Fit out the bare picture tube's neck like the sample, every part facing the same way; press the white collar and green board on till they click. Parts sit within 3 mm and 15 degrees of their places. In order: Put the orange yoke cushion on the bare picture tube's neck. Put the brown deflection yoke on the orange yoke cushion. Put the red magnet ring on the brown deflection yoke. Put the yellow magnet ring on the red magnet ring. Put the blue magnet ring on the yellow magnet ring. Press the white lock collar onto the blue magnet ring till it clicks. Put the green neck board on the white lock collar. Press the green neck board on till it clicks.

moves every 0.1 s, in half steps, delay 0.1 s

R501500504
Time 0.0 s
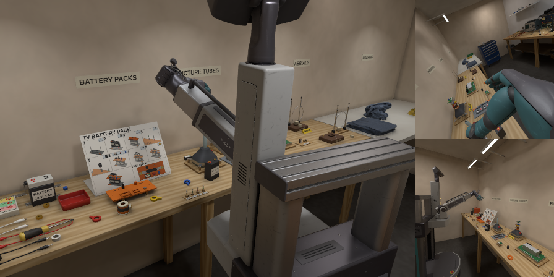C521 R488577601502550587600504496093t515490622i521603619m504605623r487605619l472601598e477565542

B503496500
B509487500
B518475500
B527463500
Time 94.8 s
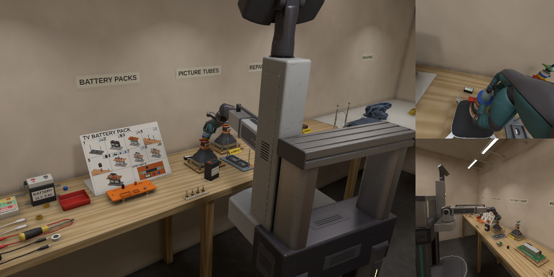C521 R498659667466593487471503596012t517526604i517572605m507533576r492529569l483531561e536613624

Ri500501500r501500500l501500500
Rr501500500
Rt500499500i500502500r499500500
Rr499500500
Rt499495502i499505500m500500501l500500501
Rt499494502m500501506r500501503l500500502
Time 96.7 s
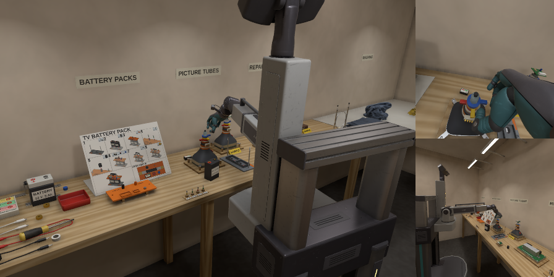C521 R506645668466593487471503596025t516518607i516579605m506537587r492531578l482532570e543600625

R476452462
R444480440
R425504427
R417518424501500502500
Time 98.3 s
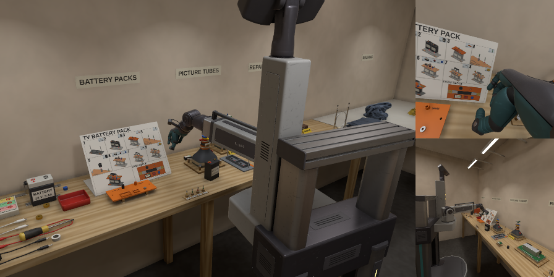C521 R451653606465593489472501596025t516518607i516579605m506537587r492531578l482532570e498610569

R436526411
R434526411499498503500
R433526409
R435526409
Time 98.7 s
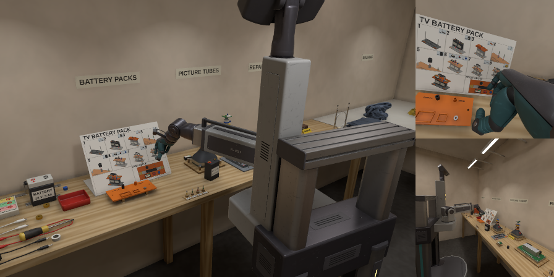C521 R437659587464593489472501596025t516518607i516579605m506537587r492531578l482532570e487615554

R437526408
R439526407
R441526407
R442526404
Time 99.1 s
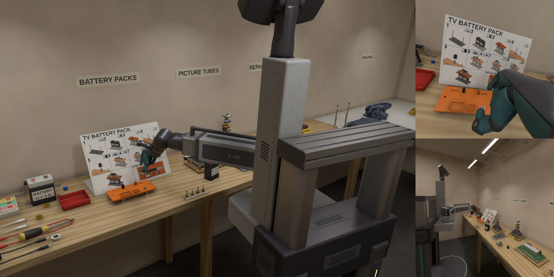C521 R424664567464593489472501596025t516518607i516579605m506537587r492531578l482532570e476619538

R444526403
R447526402
R449526401
R449526400
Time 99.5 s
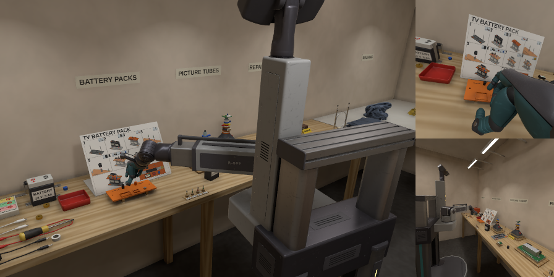C521 R412670546464593489472500596025t516518607i516579605m506537587r492531578l482532570e465624522

R449524401
R453524404
R456522408
R463520422
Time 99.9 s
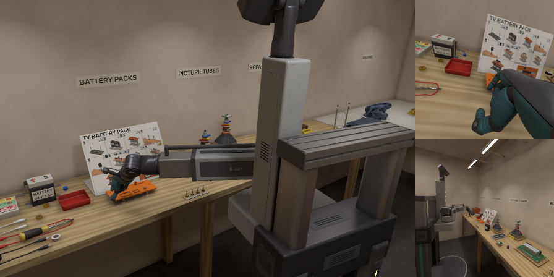C521 R402675525464593489472500596025t516518607i516579605m506537587r492531578l482532570e455628505

R469514437
R479510459
R489506476
R497502492
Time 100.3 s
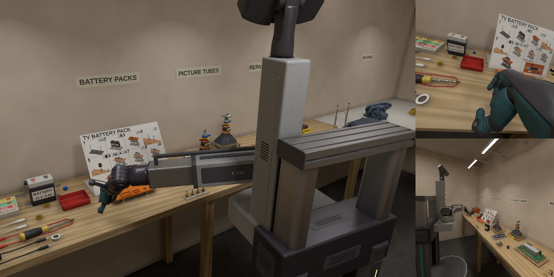C521 R396678513464592489472500596025t516518607i516579605m506537587r492531578l482532570e450630496

hold
hold
R501498504501500502500
hold
hold
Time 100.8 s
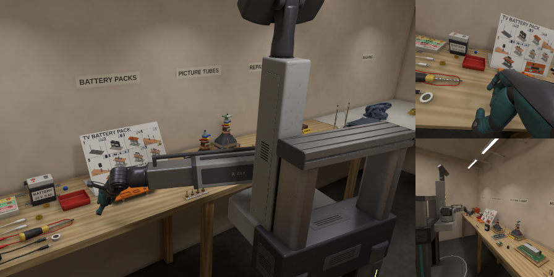C521 R396679513463592489472500596025t516518607i516579605m506537587r492531578l482532570e451631496

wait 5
R494502500500498500500t500501500i500499500
R484506497500496500500
R466512489500492500500
R450518484498488501500
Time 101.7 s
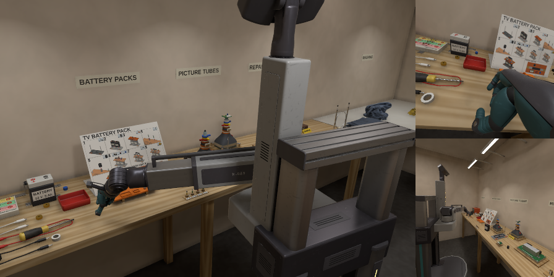C521 R394680512463592489470500595024t517518607i516578605m506537587r492531578l482532570e448632495

R434526477498484501500
R425530474500482500500
R421530471500480500500
R424530472501482502500
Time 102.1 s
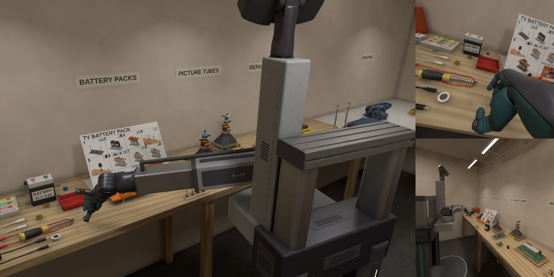C521 R379685506465592484459500591024t517518607i516578605m506537587r492531578l482532570e435637494

R436526476499484503500
R450520480498488501500
R466510489498492501500
R481506494501494502500
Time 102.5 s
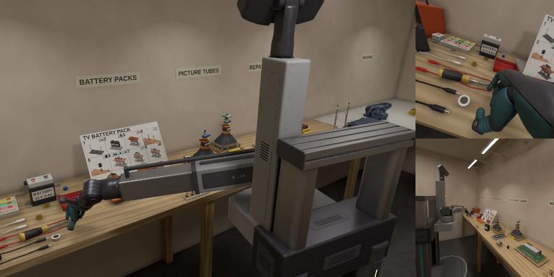C521 R367691501467592481450500587024t517518607i516578605m506537587r492531578l482532570e425641492

R493502498
hold
R501498502498500501500
hold
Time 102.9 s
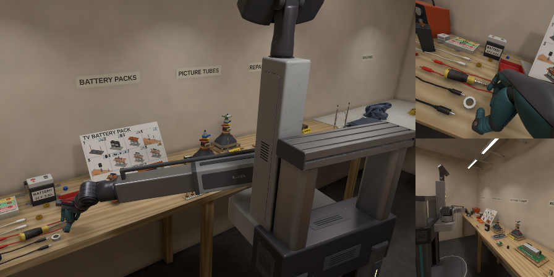C521 R365691500467592480448500585024t517518607i516578605m506537587r492531578l482532570e424642492

hold
R496504499
R490510495
R481520488
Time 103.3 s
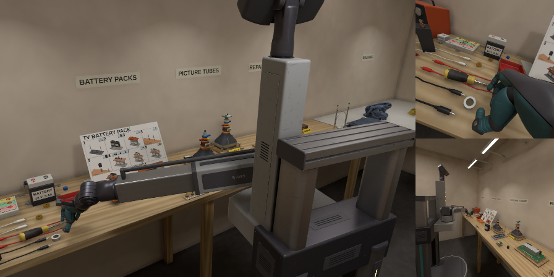C521 R365692500467592480448500585024t517518607i516578605m506537587r492531578l482532570e423643492

R475528484
R476534485
R481534490
R490526495
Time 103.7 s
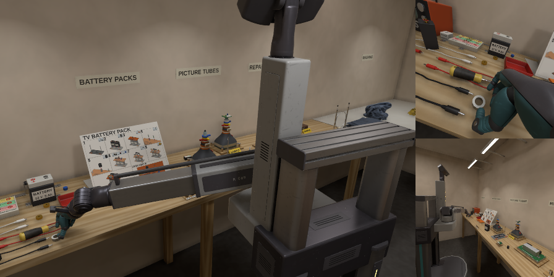C521 R360698496467592480448500585024t517518607i516578605m506537587r492531578l482532570e418649489

R497516499
R501508502
R501502502
hold
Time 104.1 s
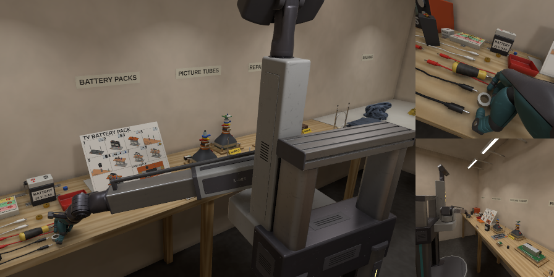C521 R359702496467592480448500585024t517518607i516578605m506537587r492531578l482532570e417651488

hold
Rt500503498i500496500
Rt500504498i500495500
Rt500504498i500495500
Rt501504499i501495500
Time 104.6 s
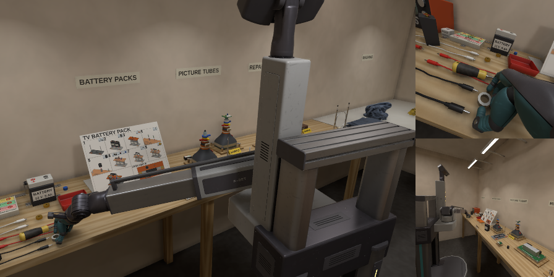C521 R359702496467592480448500585018t516522605i517574605m506537587r492531578l482532570e417651488

Rt501504499i501495500
Rt501504500i501495500
Ri500495500
Rt500501500i500498500
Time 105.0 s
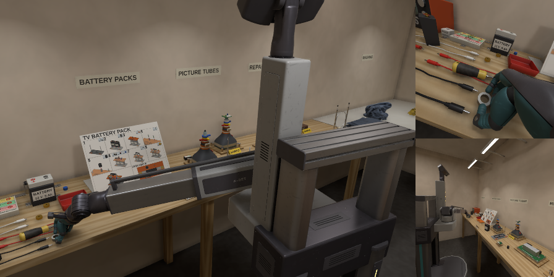C521 R359702496467592480448500585012t518526605i517568606m506537587r492531578l482532570e417651488

Ri500496498m500499499r500500499l501500500
Rt500505497i501493496m500498496r500499496l501499497
Rt500509496i502490495m500498496l502499496
Ri501492497m500498496r500499496l502499496
Rt501510497i502490497m500498496r500499496l502500496
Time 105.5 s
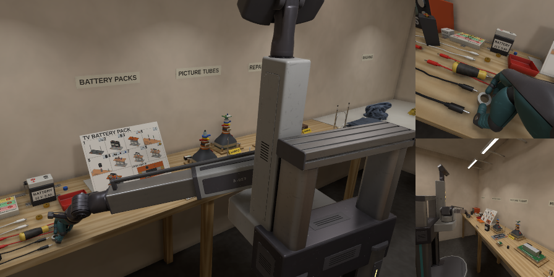C521 R359701496467592480448500585009t517526604i518566604m506535583r492530575l483531567e417651488

Rm501498496r500499496l501499496
Ri502490496m501499496r500499496l501499496
Rm500499496r500499496l500499496
Rm500499496r500499496
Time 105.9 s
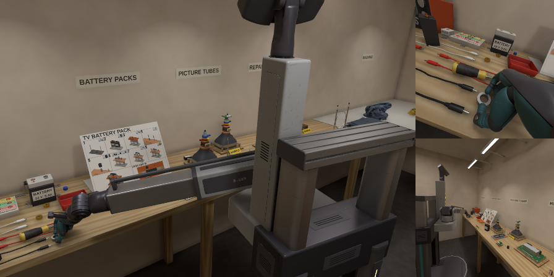C521 R359701496467592480448500585007t518527605i519565605m507533578r492529571l484530562e418651488

R501498502t501510495m500499496r500499496l500500498
R501492502m500499496r500500496l501501498
R501480502
R501464504m500500497r500500497l500501499
